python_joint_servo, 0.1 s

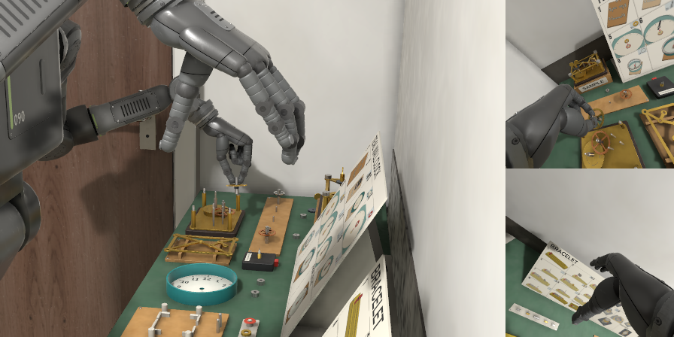R joints 77 69 -37 109 -104 99 -149, 429 -371 434, 0 0 -100, 100 0 0, 96, tips 15 -12 123, 21 106 124, 4 106 125, -13 107 122, -28 104 102. L joints -27 39 46 108 63 -69 -7, 303 533 119, 10 -15 -98, -98 -20 -7, 0, tips 15 -37 124, 16 -55 126, 7 -44 66, -10 -42 58, -22 -41 53. Torso joints 386. Base. Camera 540 -1077 621, -12 95 -28, 99 13 2
right.servo_j([1.340, 1.203, -0.647, 1.904, -1.811, 1.737, -2.595])
right.gripper.move(0.096)
right.move_thumb(0.015, -0.012, 0.123)
right.move_index(0.021, 0.106, 0.124)
right.move_middle(0.004, 0.106, 0.125)
right.move_ring(-0.013, 0.107, 0.122)
right.move_little(-0.028, 0.104, 0.102)
left.servo_j([-0.468, 0.680, 0.803, 1.893, 1.103, -1.196, -0.115])
left.gripper.move(0.000)
left.move_thumb(0.015, -0.037, 0.124)
left.move_index(0.016, -0.055, 0.126)
left.move_middle(0.007, -0.044, 0.066)
left.move_ring(-0.010, -0.042, 0.058)
left.move_little(-0.022, -0.041, 0.053)
torso.move(0.386)
base.move(0.000, 0.000, 0.000)

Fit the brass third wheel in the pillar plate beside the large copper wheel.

left.servo_j([-0.592, 0.611, 0.863, 2.054, 0.995, -1.190, -0.131])
left.move_thumb(0.017, -0.044, 0.122)
left.move_index(0.017, -0.049, 0.123)
left.move_little(-0.022, -0.041, 0.052)
